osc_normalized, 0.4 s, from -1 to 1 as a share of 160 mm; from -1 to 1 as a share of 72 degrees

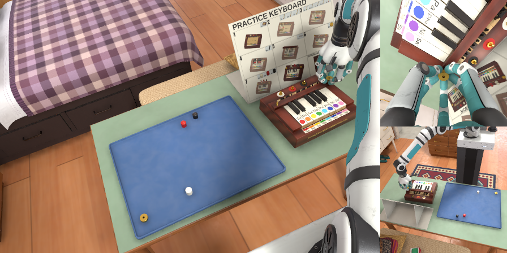R 614 -448 97, 0 0 -100, 95 -31 0, 20, tips 0 -17 146, 17 -6 146, 11 14 146, -10 15 146, -17 -5 146. Base. Camera 46 195 826, 63 -14 -77, -36 -92 -13

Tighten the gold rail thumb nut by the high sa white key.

[0.000, 0.000, -0.001, -0.004, 0.004, -0.610, 0.94, 0.000, 0.000, 0.000, 0.000, 0.000, 0.000, 0.000, 0.000, 0.000, 0.000, 0.000, 0.000, 0.000, 0.000, 0.000, 0.000, 0.000, 0.000]
